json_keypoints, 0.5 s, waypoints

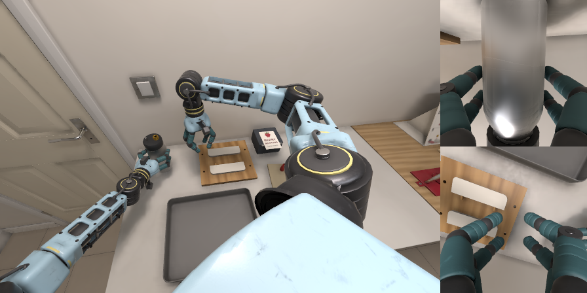R 428 -299 197, -14 5 -99, 31 95 0, 26, tips 19 -21 131, 19 21 131, -19 21 131, -19 -21 131. L 593 -188 97, 58 -74 -35, 78 62 0, 71, tips 19 43 131, 19 -44 131, -19 -43 131, -19 43 131. Base. Head -47 49. Camera 107 -59 644, 45 -48 -76, -73 -68 0
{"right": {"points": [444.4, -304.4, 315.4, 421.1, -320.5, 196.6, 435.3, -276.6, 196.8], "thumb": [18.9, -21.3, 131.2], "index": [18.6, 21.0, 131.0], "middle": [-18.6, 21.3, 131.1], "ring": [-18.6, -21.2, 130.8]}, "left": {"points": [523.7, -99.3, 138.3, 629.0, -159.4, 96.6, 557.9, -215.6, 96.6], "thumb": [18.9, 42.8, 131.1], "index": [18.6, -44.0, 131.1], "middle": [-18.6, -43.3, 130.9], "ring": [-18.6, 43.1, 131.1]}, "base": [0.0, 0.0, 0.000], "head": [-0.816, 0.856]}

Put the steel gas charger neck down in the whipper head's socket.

{"right": {"points": [314.3, -400.8, 269.0, 276.3, -391.3, 153.1, 312.1, -361.1, 153.3], "thumb": [18.9, -21.6, 131.2], "index": [18.6, 21.4, 131.1], "middle": [-18.6, 21.8, 131.2], "ring": [-18.6, -21.7, 131.0]}, "left": {"points": [523.8, -98.5, 136.4, 623.4, -163.1, 94.6, 563.9, -210.3, 94.7], "thumb": [18.5, 27.3, 130.2], "index": [17.6, -19.1, 128.2], "middle": [-19.6, -18.5, 127.9], "ring": [-19.6, 18.0, 128.0]}, "base": [0.1, 0.1, 0.000]}
